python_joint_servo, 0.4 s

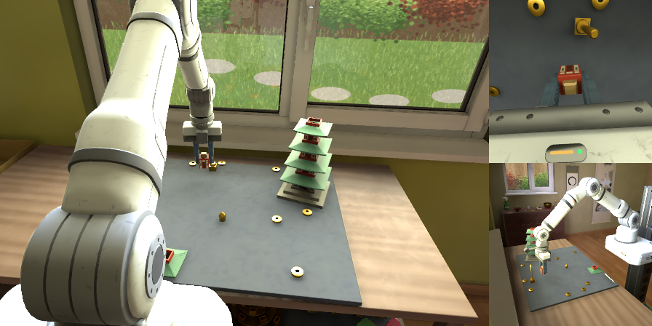R joints -3 53 82 0 45 -7, 693 35 93, 1 0 -100, 17 -99 0, 30. Torso joints 486. Base. Camera -159 -167 600, 86 7 -51, 10 -99 2
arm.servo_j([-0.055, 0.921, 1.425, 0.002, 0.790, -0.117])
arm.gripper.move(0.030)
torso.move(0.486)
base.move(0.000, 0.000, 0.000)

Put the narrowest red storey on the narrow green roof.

arm.servo_j([0.041, 0.799, 1.432, -0.004, 0.907, -0.096])
arm.gripper.move(0.024)
